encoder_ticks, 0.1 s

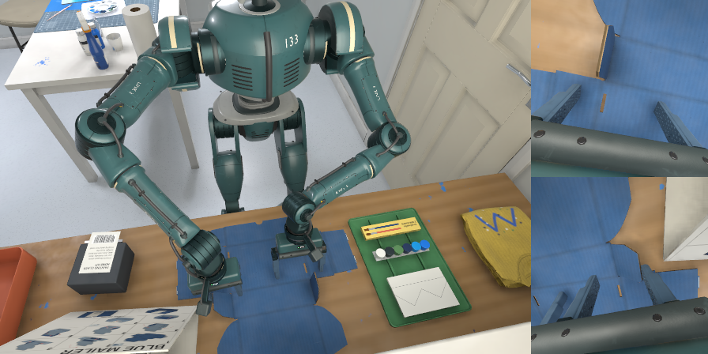R joints 93 31 -120 76 101 -54 41, 562 -187 800, 11 10 -99, 1 -99 -10, 63. L joints 63 14 -85 81 45 -77 70, 521 13 757, 35 0 -94, -2 -100 0, 109. Torso joints 356. Base. Camera 824 -136 1576, -61 11 -79, 19 98 0
3108,2398,680,2907,3197,1429,2516,63,2760,2204,1076,2974,2558,1177,2849,109,356,0,0,2048

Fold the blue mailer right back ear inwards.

3091,2400,725,2891,3257,1430,2470,60,2755,2196,1070,2956,2560,1182,2843,110,354,0,0,2048
